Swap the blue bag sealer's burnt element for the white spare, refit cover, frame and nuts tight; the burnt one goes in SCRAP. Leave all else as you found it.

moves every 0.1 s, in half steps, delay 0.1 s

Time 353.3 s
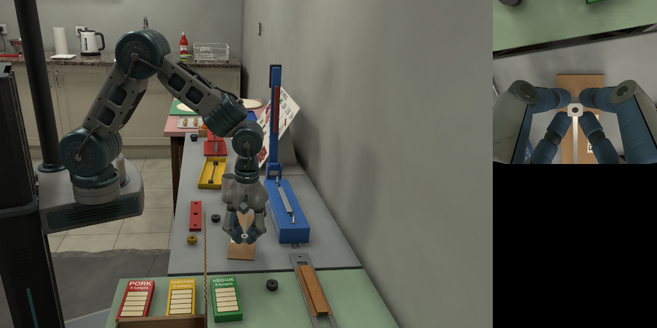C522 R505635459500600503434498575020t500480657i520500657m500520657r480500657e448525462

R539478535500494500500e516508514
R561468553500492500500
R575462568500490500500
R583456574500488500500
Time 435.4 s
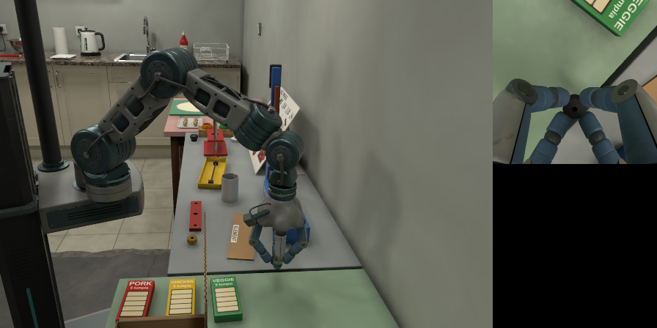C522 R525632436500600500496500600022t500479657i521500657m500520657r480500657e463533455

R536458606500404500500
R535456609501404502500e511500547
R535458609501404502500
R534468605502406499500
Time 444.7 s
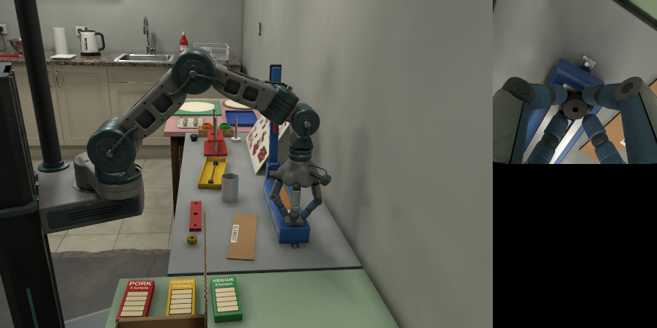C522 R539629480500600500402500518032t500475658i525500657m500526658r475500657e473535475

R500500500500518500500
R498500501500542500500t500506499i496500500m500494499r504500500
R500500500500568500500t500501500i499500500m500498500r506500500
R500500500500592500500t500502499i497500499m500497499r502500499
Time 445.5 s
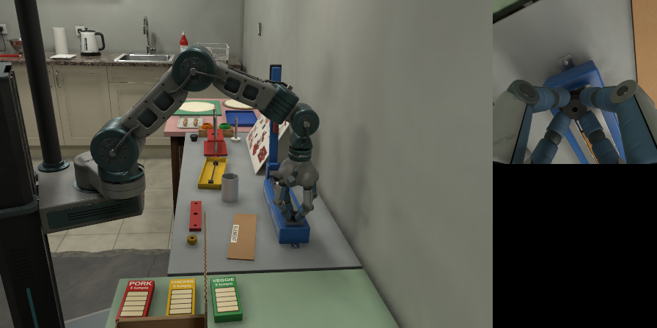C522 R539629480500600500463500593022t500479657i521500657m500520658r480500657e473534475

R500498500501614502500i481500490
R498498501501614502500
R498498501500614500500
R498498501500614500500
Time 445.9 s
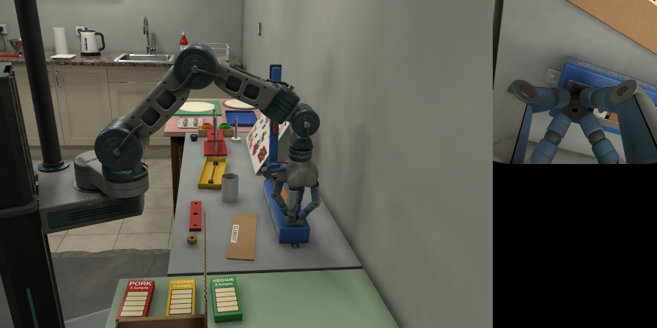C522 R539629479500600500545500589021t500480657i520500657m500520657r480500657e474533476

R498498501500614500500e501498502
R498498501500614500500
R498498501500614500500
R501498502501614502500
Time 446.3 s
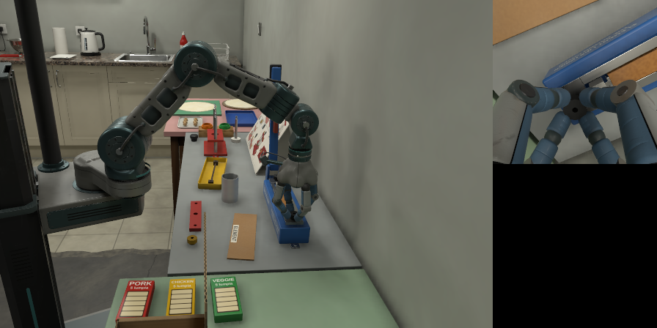C522 R539629479500600500597500525021t500480657i521500657m500520658r480500657e474532477

R501498502501614502500
R501498502500612500500
R499498502500612500500e499496502
R500498500500614500500
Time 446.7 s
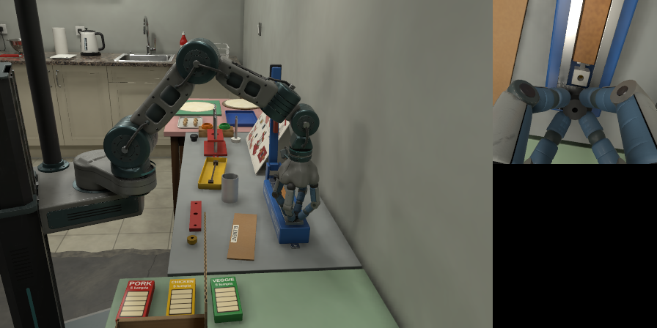C522 R539629479500600500583500444021t500480657i520500657m500520658r480500657e475530479

R500498500500614500500
R501498502500614500500
R501498502500614500500
R501498502500614500500
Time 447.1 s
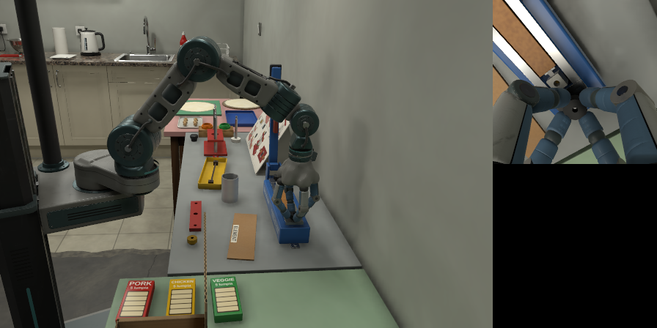C522 R539629479500600500513500401021t500480657i521500657m500520657r480500657e476529480

R501498502500614500500e499496504
R500498500500614500500
R500498500500614500500
R500498500498614501500
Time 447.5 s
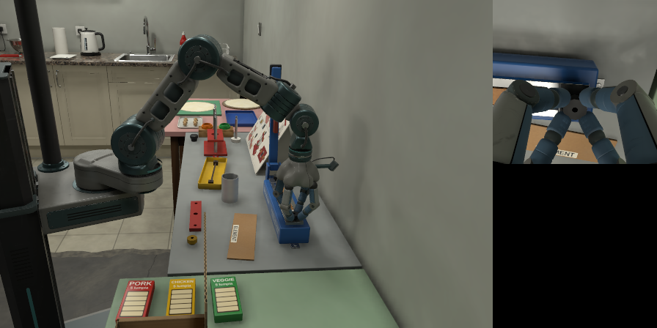C522 R539629480500600501434500425021t500480657i521500657m500520657r480500657e476528482

R500498500498606501500
R500498500500566500500
R500498500500524500500
hold
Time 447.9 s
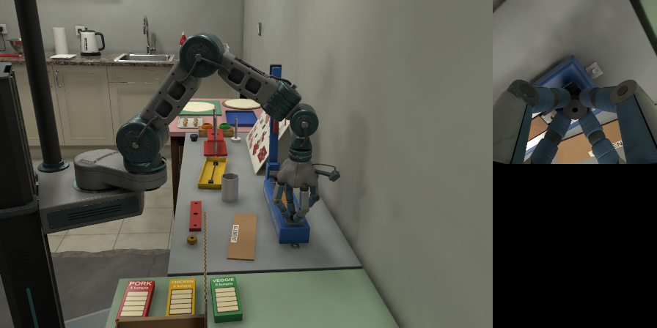C522 R539629480500600500403500476021t500480657i521500657m500520657r480500657e477527484

hold
hold
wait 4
R500494500499494498500t500506497i490500495m500489495r510500495
R500490500499482498500t500501500i501500500m500501500r501500500
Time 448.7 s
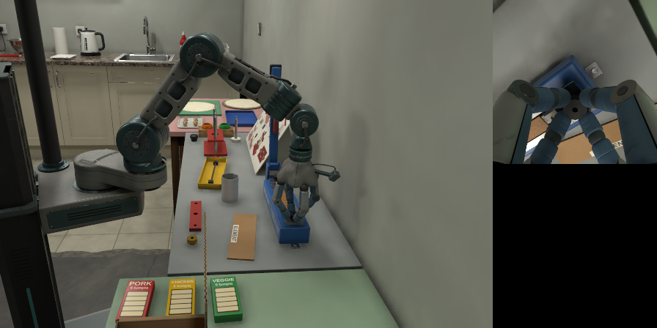C522 R539629480499600500403500476021t500480657i521500657m500520658r480500657e477527484

R500490500500458500500t500498500i502500500m500502500r498500500e493500490
R500492500500432500500t500496500i504500500m500504500r496500500
R498496499500408500500
R498500501500394500500t500498500i502500500
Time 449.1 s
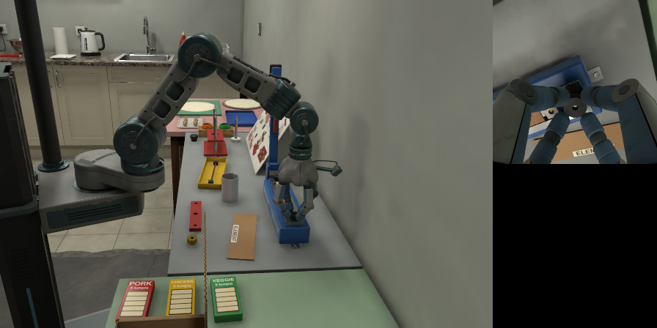C522 R539628479500600500414500448026t500478657i523500657m500523658r477500658e476527483

R501502502501390502500
R499502498501390502500r499500500
R500500500500388500500t500499500
R500500500502388499500e494508485
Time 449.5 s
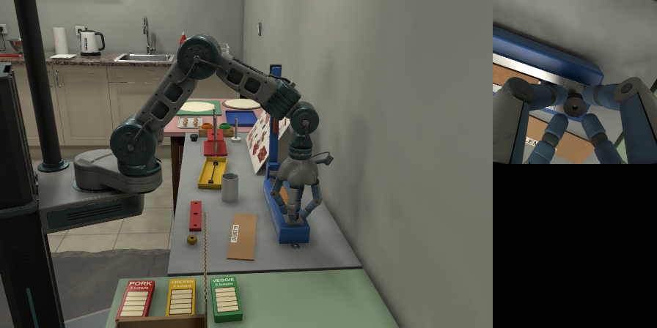C522 R539628479500600500478500403030t500475657i525500657m500525658r475500658e476528481

R500500500502388499500
R499500498500388500500
R499500502500388500500
R501500502500390500500
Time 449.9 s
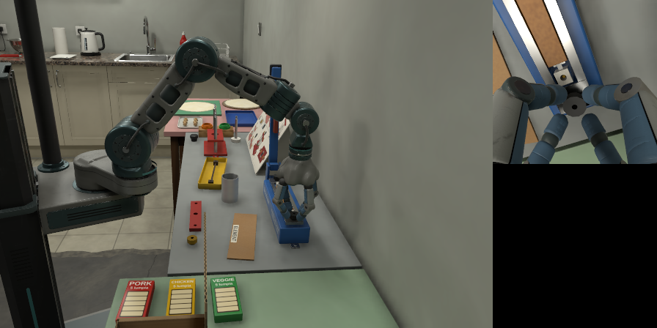C522 R539628479500600500557500418031t500475657i525500657m500525658r475500658e475529479

R499500498500390500500
R500500500500388500500
R501500502500388500500e495508491
R500500500500388500500
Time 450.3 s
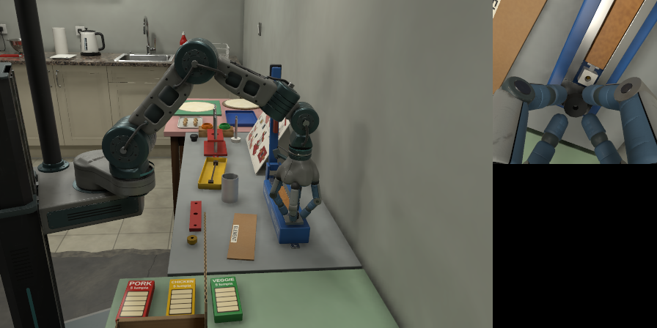C522 R539628479500600500599500487031t500474657i525500657m500525658r475500658e475530478

R499500498500388500500
R500498500500388500500
R501500502500390500500
R500500500500390500500
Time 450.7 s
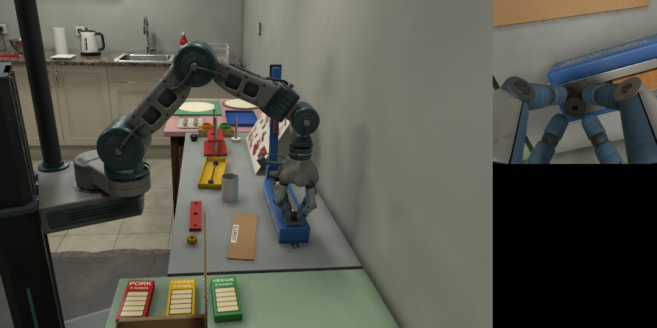C522 R539628479500600500576500565031t500474657i525500657m500525658r475500658e474532477

R500500500500388500500e496510493
R500500500500388500500
R500500500500388500500
R501500502500388500500
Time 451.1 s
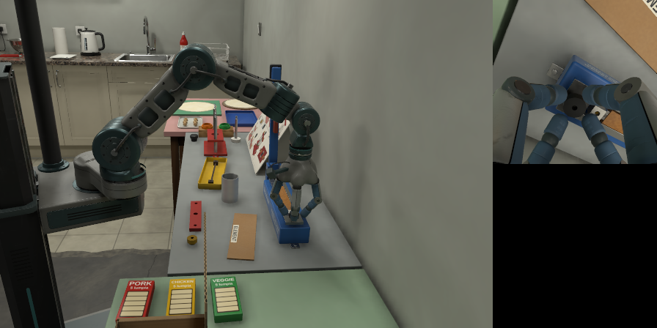C522 R539628479500600500504500600031t500474657i525500657m500525658r475500658e474533476

R500500500500390500500
R499500498499390498500
R500500500499388498500
R499500502500394500500e495508495
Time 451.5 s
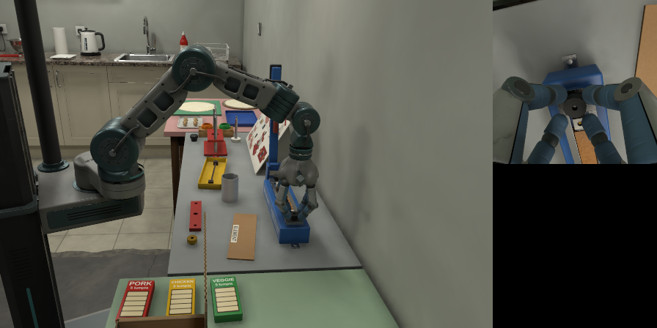C522 R539628479500600500429500570031t500474657i525500657m500525658r475500658e473534475

R500502500500424500500
R499506498500456500500
R500506500500482500500
hold
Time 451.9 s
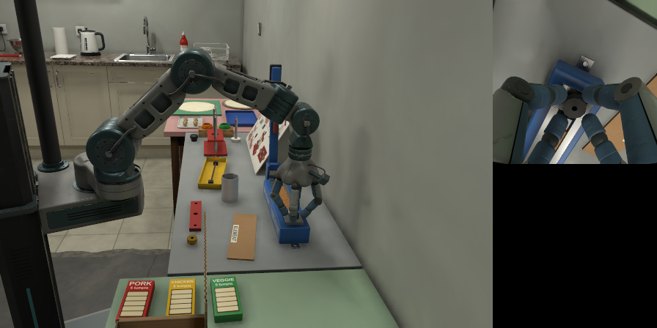C522 R539628479500600500402500520031t500474657i525500657m500525658r475500658e473535475

R500498500500500500500
hold
R500500500t500504500i495500500m500494500r505500500
R500500500500508500500
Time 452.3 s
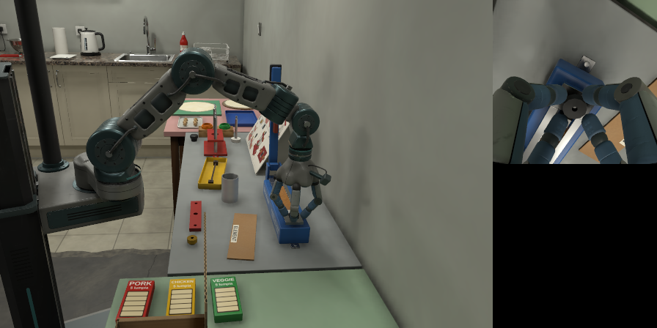C522 R539629480500600500402500517031t500474657i525500657m500525658r475500658e473535475

R500500500500518500500t500505500i495500500m500494499r505500500
R500500500500542500500t500505500i499500500m500499499r501500500
R500500500500568500500t500504498i493500496m500491496r508500496
R500502500500592500500t500508495i485500492m500484492r515500492
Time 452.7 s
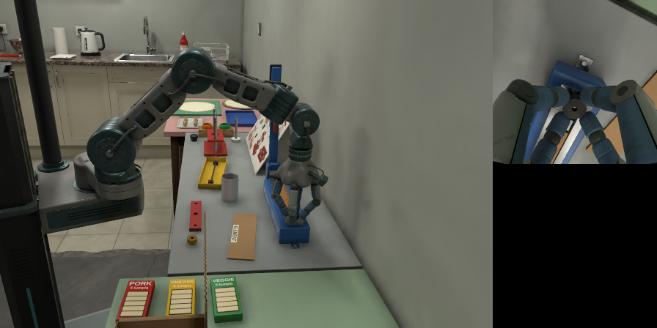C522 R539629479500600500406500533024t500478658i522500658m500522658r478500658e473535475

R500500500500606500500t500512493i479500489m500477488r521500489
R500500500500612500500i481500490m500479489e501496502
R500500500500614500500r519500490
R500498500500614500500t500511495
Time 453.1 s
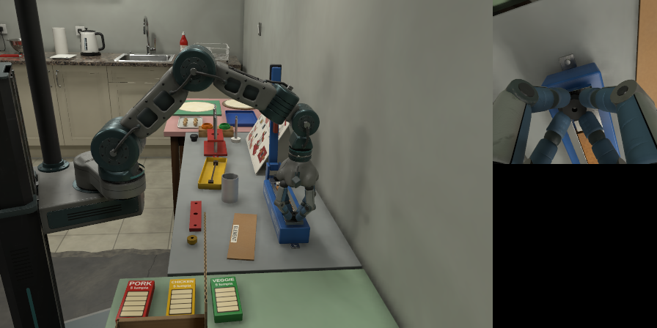C522 R539629480500600500453500588021t500480656i520500657m500520657r480500657e474534476

R500498500500614500500
R500498500500614500500e501498502
R500498500500614500500
R500498500500614500500
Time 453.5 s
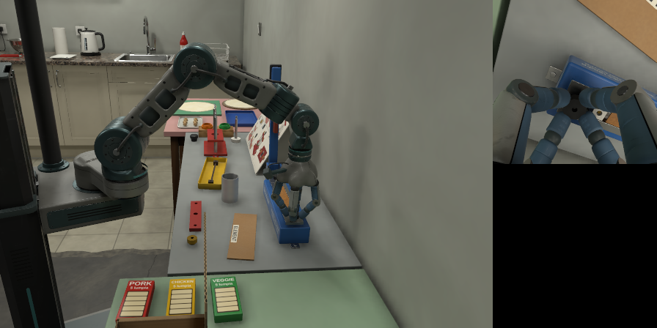C522 R539629480500600500535500594021t500479656i520500657m500520657r480500657e474533476

R500500500500614500500
R500500500500614500500
R500498500501614502500
R500498500501614502500e502498501
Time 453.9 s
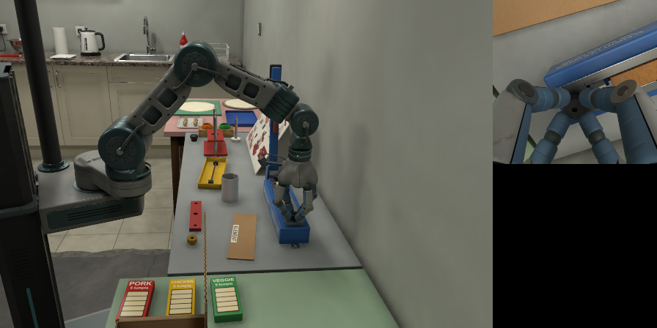C522 R539629480500600500593500536021t500479656i520500657m500520657r480500657e475531478

R500500500500614500500
R498498501500614500500
R498498501500614500500
R498500501500614500500
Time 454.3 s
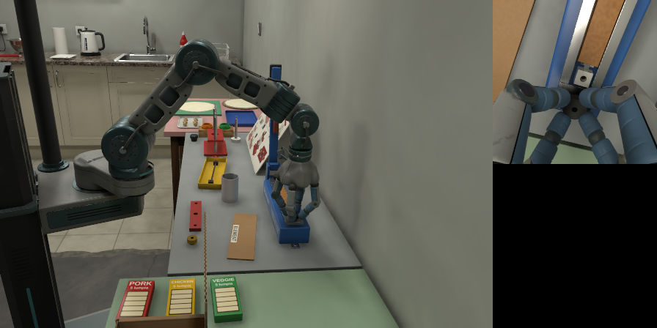C522 R539629479500600500588500453021t500479656i520500657m500520657r480500657e475530479

R500498500500614500500e501498504
R500498500500614500500
R498498501500614500500
R500500500500614500500
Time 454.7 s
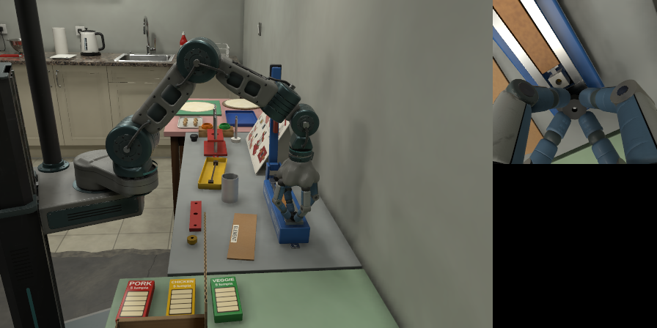C522 R539629479500600500524500403021t500479656i520500657m500520657r480500657e476530480

R500498500500612500500
R500498500500612500500
R500500500500614500500e501496504
R500498500500614500500
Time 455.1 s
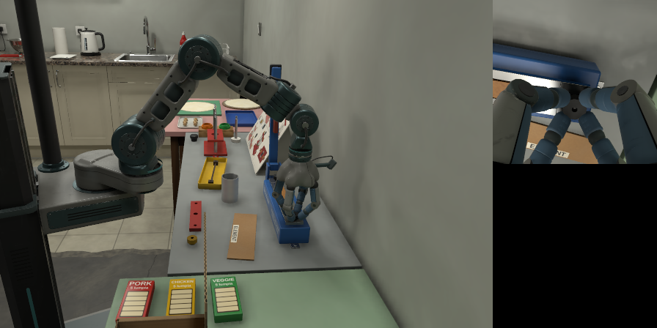C522 R539629479500600500443500418021t500479656i520500657m500520657r480500657e477528482

R500498500500606500500
R501500502500568500500
hold
hold
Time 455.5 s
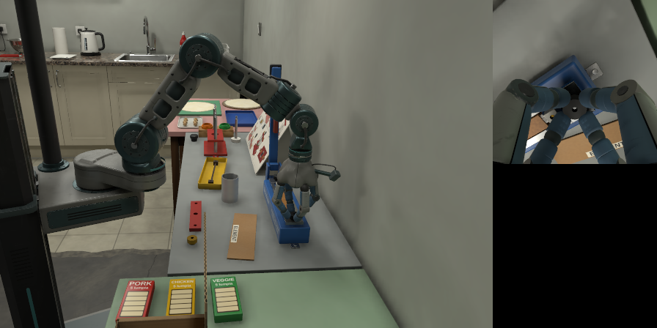C522 R539629479500600500403500475021t500479656i520500657m500520657r480500657e477527483

hold
R500498500500500500500
Rt500508496i486501493m500484492r515501493
R500494500500494500500t500503499i495500498m500495498r505500498
R500490500500482500500t500499500i501500500m500501500r499500500
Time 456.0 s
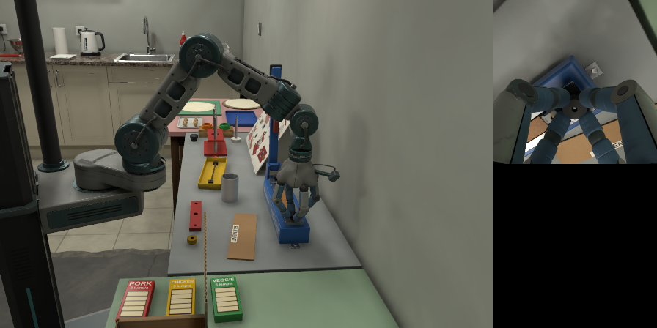C522 R539629479500600500403500476022t500479657i520500657m500520657r480500657e477527483

R500490500499458498500t500497500i503500500m500503500r497500500
R500492500499432498500
R498498501500408500500t500499500
R500502500500394500500t500499500i502500500m500503500r498500500e498508486
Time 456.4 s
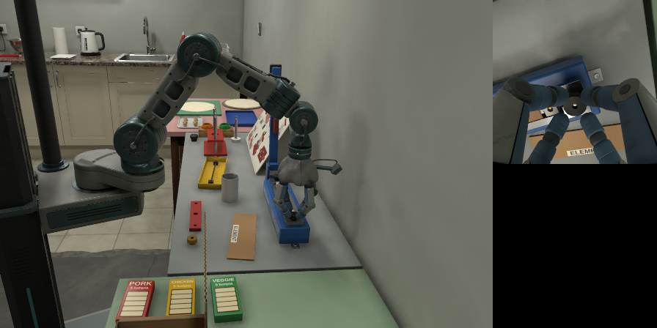C522 R539628480500600500419500441027t500476657i523500657m500523658r477500657e476527483

R500502500500390500500
R498500499500390500500t500498501i502500500
R500500500500388500500r499500500
R500500500500388500500
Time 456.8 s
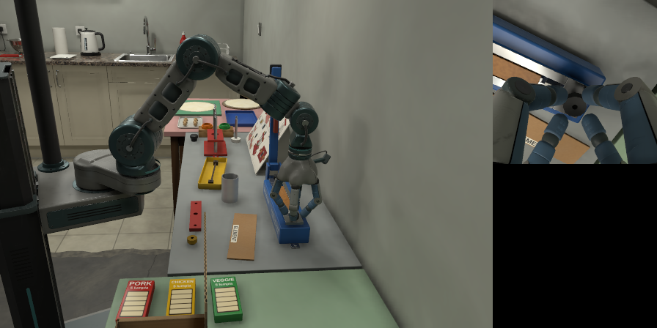C522 R539628480500600500488500401031t500475657i525500657m500525658r475500657e475528481

R500500500500388500500
R501500502500388500500e497508488
R500500500500390500500
R498500499500390500500
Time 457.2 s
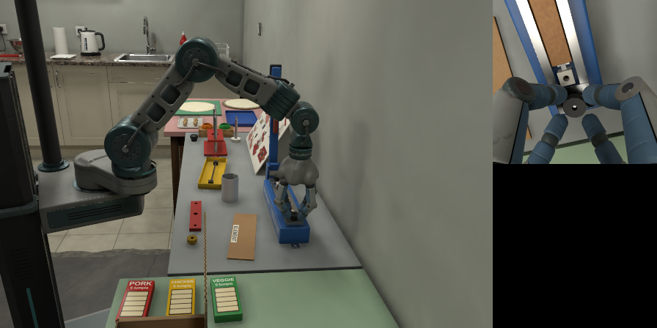C522 R539628480500600500566500425032t500475658i526500657m500526658r475500657e475529479

R500500500500388500500
R500500500500388500500
R499500498500388500500
R501500502500388500500e496510493
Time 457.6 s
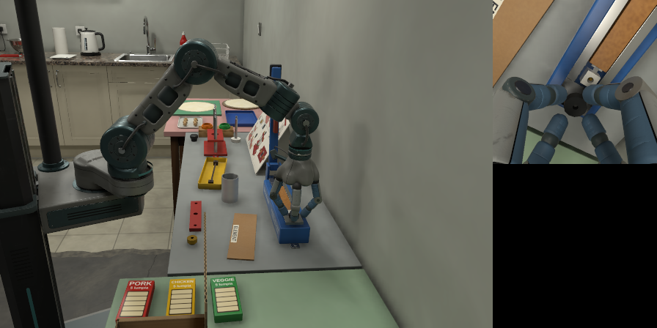C522 R539628479500600500600500497032t500475658i526500657m500526658r475500657e474530478

R501500502500390500500
R500500500500390500500
R500500500500388500500
R500500500500388500500
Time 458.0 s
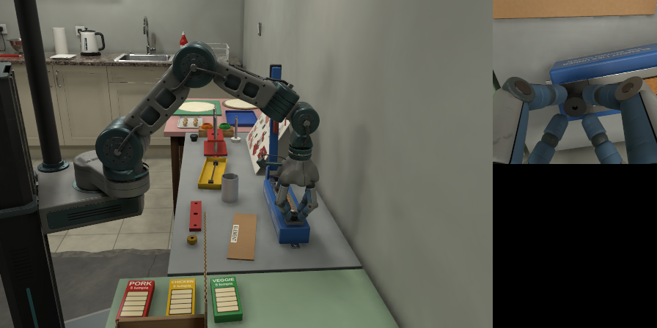C522 R539628480500600500570500572032t500475658i526500657m500526658r475500657e474532477

R500500500500388500500
R500500500500388500500
R500500500499388498500e494508493
R500498500499388498500
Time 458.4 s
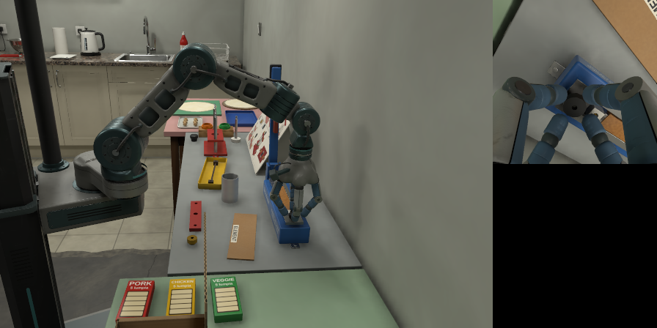C522 R539628480500600500493500600032t500475658i526500657m500526658r475500657e474533476

R498498501500390500500
R501500502500390500500
R500502500500388500500
R499500498500394500500
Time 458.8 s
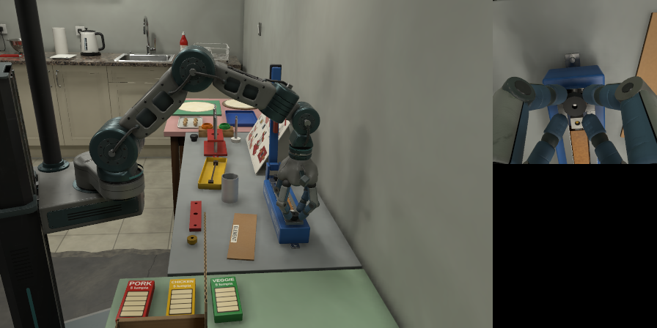C522 R539628480500600500422500563032t500475658i526500657m500526658r475500657e473534475

R500502500500424500500
R501506502499456498500
R500506500499482498500
R500502500500496500500
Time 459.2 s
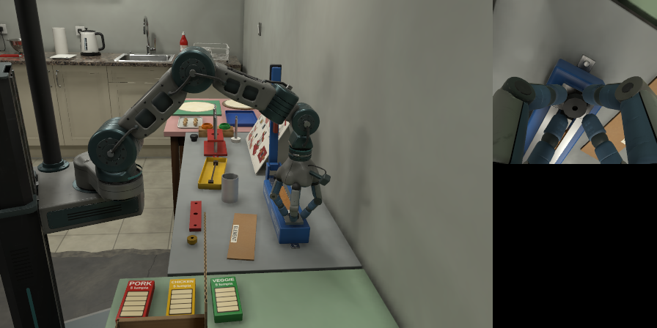C522 R539629480500600500402500518032t500475658i526500657m500526658r475500657e473535475

R500500500
hold
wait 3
R500502500
hold
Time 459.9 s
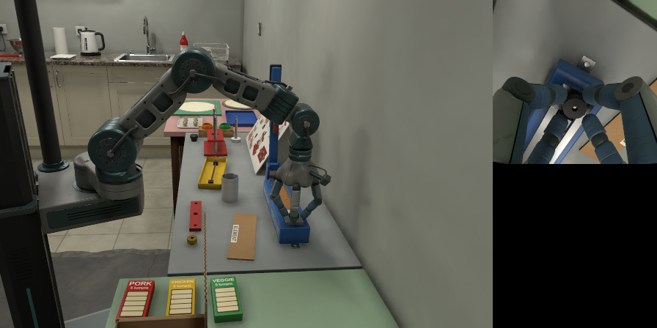C522 R539629479500600500402500518032t500475658i526500657m500526658r475500657e473535475

hold
hold
R500500500500506500500t500505500i496500500m500494500r505500500e497506497
R500500500500518500500
R500500500500542500500t500505500i496500500m500494500r505500500
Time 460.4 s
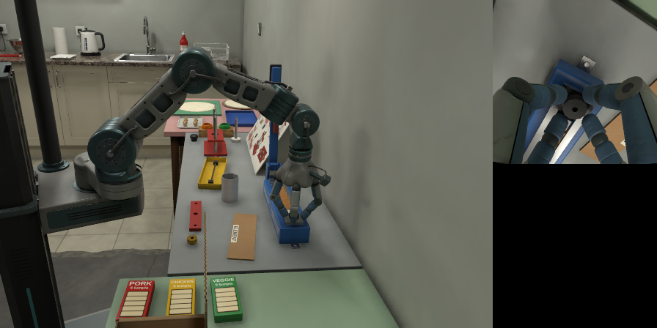C522 R539629480500600500402500520030t500475658i525500657m500525658r476500657e473535475

R500500500500568500500t500501500i496500501m500499500r501500500
R500500500500592500500t500502499i499500500m500497499r502500499
R500500500500606500500t500507497i492500496m500489495r509500496
R500500500500612500500t500512494i485500492m500482491r517500492
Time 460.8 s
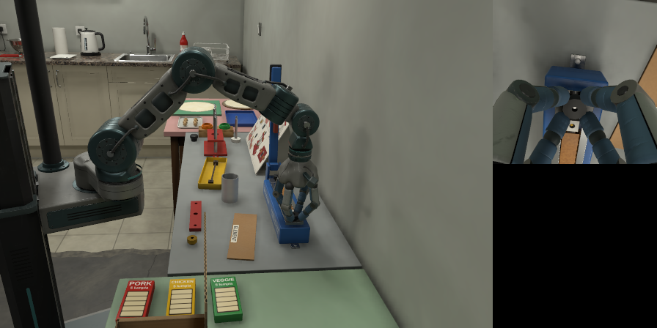C522 R539629479500600500421500562025t500478658i522500658m500522658r478500658e473535475

R500500500500614500500t500514493i481500490m500479489r520500490e500500500
R500500500500614500500
R500498500500614500500
R500498500501614502500i483500491
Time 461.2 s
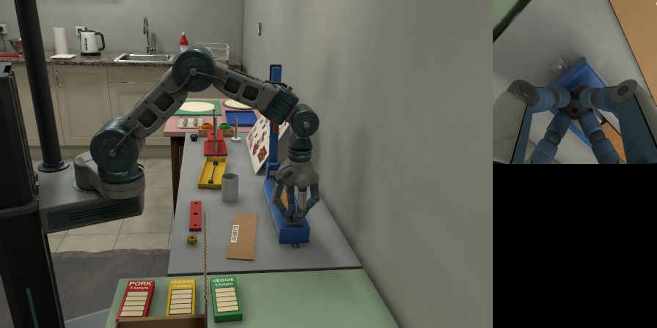C522 R539629479500600500494500600021t500480657i520500657m500520658r480500657e474534476

R500498500500614500500
R498498501500614500500
R498498501500614500500
R500498500500614500500e502498501
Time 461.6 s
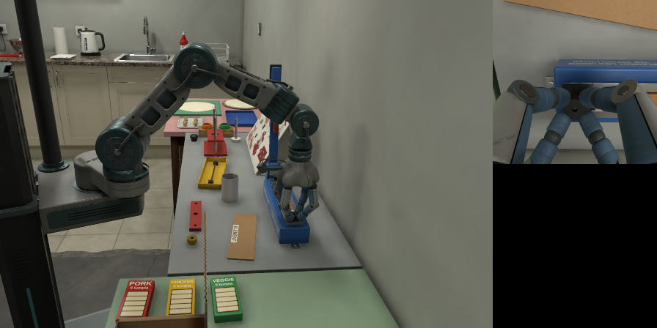C522 R539629479500600500571500571021t500480657i520500657m500520658r480500657e474532477

R500498500500614500500
R498498501500614500500
R498498501501614502500
R500498500500614500500
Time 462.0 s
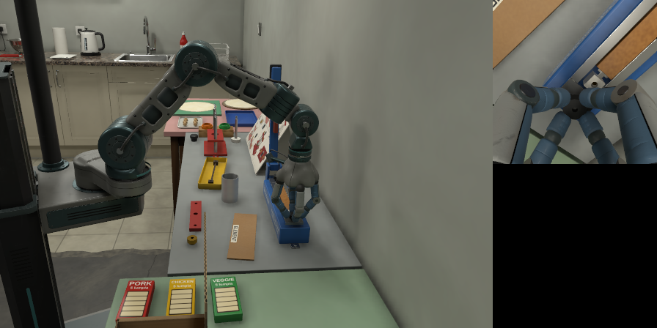C522 R539629479500600500600500494021t500480657i520500657m500520658r480500657e475531478

R500498500500614500500
R498498501500614500500
R500498500500614500500e499498502
R500498500500614500500
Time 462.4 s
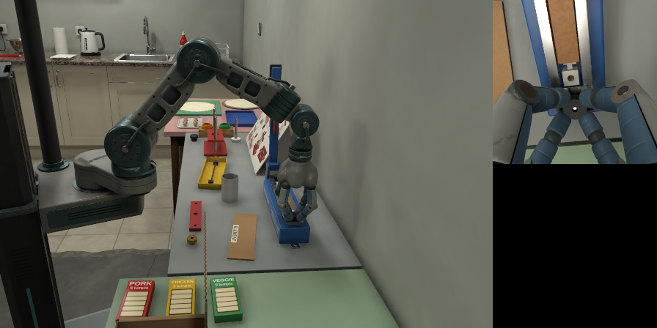C522 R539629479500600500561500421021t500480657i520500657m500520658r480500657e476530479

R498498501500612500500
R500498500500614500500
R500498500500614500500
R500498500499614498500
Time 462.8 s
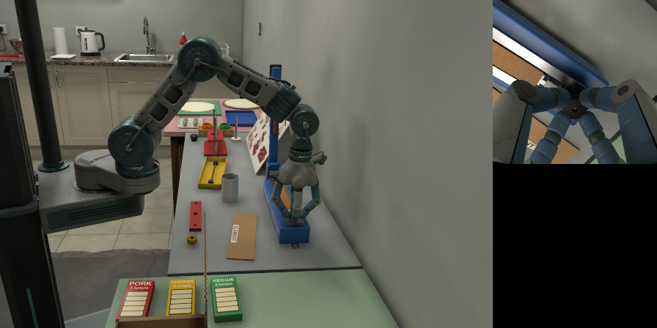C522 R539629479499600500482500402021t500480657i520500657m500520658r480500657e476529481

R500498500499614498500e499496504
R500498500500614500500
R500498500500606500500
R500498500500566500500
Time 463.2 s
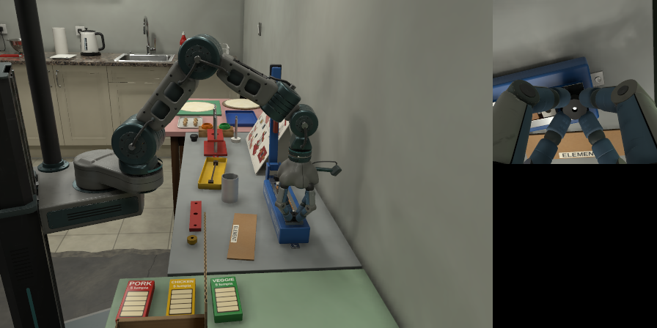C522 R539629479500600500414500449021t500480657i520500657m500520658r480500657e477528482

R500498500500524500500
hold
hold
hold
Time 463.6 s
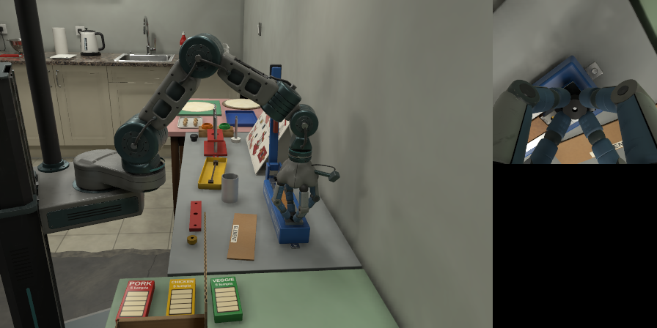C522 R539629479500600500403500476021t500480657i520500657m500520658r480500657e477528483

hold
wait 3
R500492500500494500500t500506497i491500495m500489495r510500495
R500488500500482500500t500499500i501500500m500499500r501500500
R500488500500458500500t500498500i502500500m500502500r498500500
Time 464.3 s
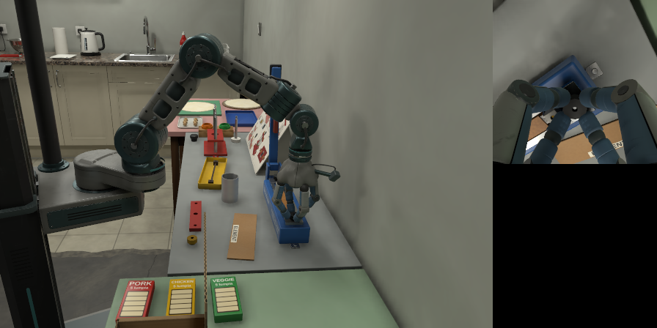C522 R539629479499600500404500472022t500479657i521500657m500520658r479500657e477528483

R500490500499432498500t500497500i503500500m500504500r496500500
R498498501500408500500i503500500m500503499
R498502501500392500500t500498500i502500500m500503500
R500502500500386500500t500499500e496508485
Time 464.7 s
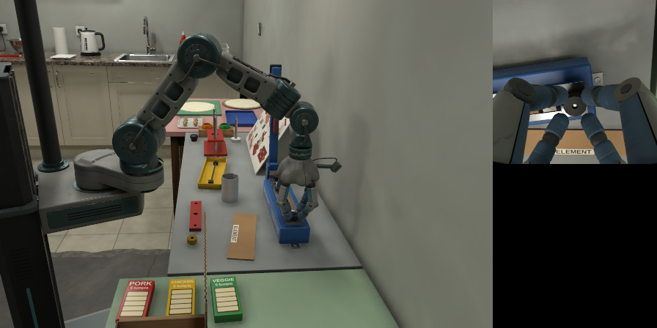C522 R539628480500600500433500426029t500476657i524500657m500524658r476500657e476528482

R499500498500386500500t500499500i501500500m500501500r499500500
R499500498500386500500
R501500502500384500500
R501500502500384500500
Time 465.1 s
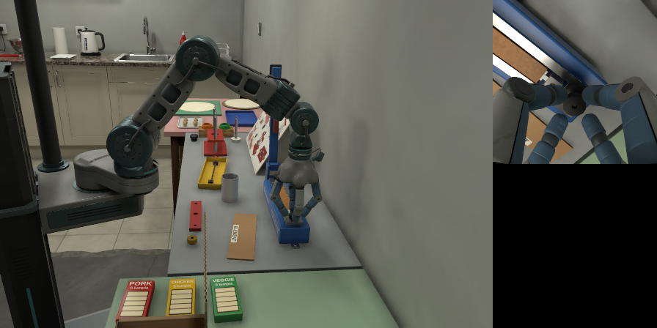C522 R539628479500600500512500401031t500475657i525500657m500525658r475500658e475529480

R500500500500386500500
R499500498500386500500
R500500500500384500500e497510488
R500500500500384500500
